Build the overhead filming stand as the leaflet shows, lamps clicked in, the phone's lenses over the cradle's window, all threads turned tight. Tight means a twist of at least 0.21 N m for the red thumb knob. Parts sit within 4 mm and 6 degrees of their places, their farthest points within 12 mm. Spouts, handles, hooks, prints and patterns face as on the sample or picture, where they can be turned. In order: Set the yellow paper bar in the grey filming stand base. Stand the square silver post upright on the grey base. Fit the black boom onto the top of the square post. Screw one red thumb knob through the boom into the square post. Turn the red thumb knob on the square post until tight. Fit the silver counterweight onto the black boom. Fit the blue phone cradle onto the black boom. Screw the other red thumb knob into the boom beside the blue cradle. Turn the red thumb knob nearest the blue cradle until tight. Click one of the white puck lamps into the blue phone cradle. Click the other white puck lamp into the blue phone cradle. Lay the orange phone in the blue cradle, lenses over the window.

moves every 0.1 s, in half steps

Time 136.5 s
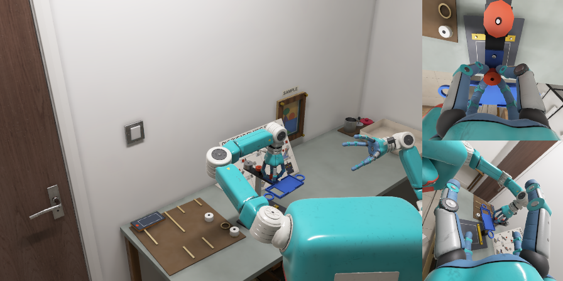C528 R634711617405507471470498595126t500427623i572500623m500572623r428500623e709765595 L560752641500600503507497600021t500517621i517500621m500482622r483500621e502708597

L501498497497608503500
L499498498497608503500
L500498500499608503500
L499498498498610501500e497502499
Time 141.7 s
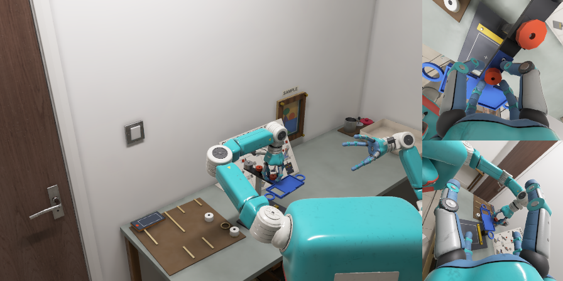C528 R634711617405507471470498595126t500427623i572500623m500572623r428500623e709765595 L560752641499600502441497580040t500527623i527500623m500473623r473500623e502706596

L499498498503392497500
L499496498501392497500
L499496498501392497500
L501498497504394498500
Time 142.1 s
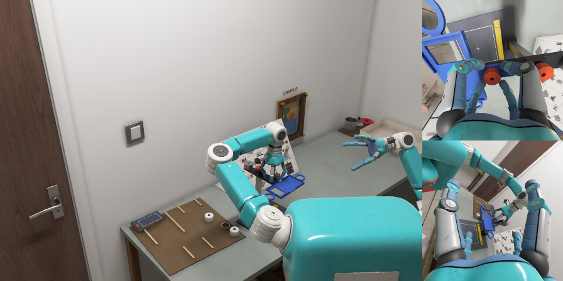C528 R634711617405507471470498595126t500427623i572500623m500572623r428500623e709765595 L559752641499600502401499511040t500527623i527500623m500473623r473500623e502703595

L501496497502410499500e502484495
L499496498501430497500
L500498500501460497500
hold
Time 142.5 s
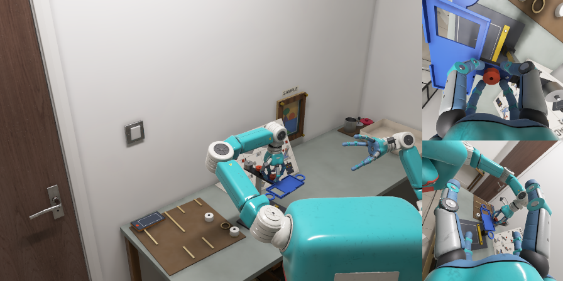C528 R634711617405507471470498595126t500427623i572500623m500572623r428500623e709765595 L559752641500600503405501469040t500527623i527500623m500473623r473500623e503701595

hold
L501496497
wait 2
L499498498500504500500t500492500i492500500m500508500r508500500
L499498498501510502500t500489500i488500500m500512500r512500500
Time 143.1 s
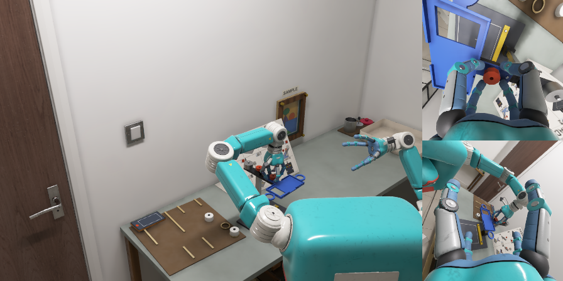C528 R634711617405507471470498595126t500427623i572500623m500572623r428500623e709765595 L560752641500600502405501470038t500525623i526500623m500474623r474500623e503701595

L499498498501530502500t500491500i491500500m500509500r509500500
L501498497498556501500t500493496i487500494m500513494r512500494
L501500497496582502500t500482488i472500481m500528481r527500481
L499500498499600503500t500480486i469500478m500531478r530500478
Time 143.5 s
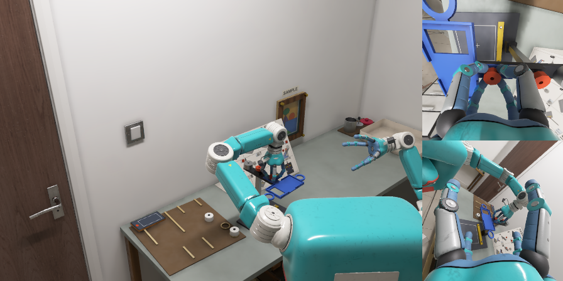C528 R634711617405507471470498595126t500427623i572500623m500572623r428500623e709765595 L560752641499600502400499510023t500518622i519500622m500481622r482500622e503703595

L499498498499606503500t500480487i470500478m500530479
L499498498499606503500t500480487i470500478m500530479r529500479
L501500497499608503500
L501498497499610503500
